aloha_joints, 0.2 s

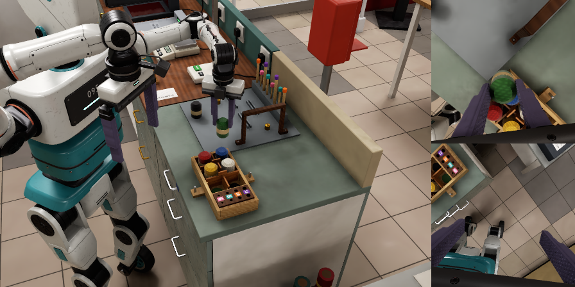R joints 152 25 -123 82 -37 100 -135, 410 -158 422, 0 0 -100, 0 -100 0, 128. L joints 93 64 -84 114 95 -98 -30, 408 297 156, 0 0 -100, 99 17 0, 43. Torso joints 401. Base. Camera 905 -733 1024, -35 68 -64, 89 45 -1
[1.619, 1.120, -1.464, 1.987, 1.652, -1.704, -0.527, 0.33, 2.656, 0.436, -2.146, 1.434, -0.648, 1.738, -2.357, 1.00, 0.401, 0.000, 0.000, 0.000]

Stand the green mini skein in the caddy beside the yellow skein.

[1.614, 0.963, -1.453, 1.929, 1.651, -1.703, -0.393, 0.29, 2.655, 0.436, -2.146, 1.435, -0.648, 1.738, -2.356, 1.00, 0.401, 0.000, 0.000, 0.000]
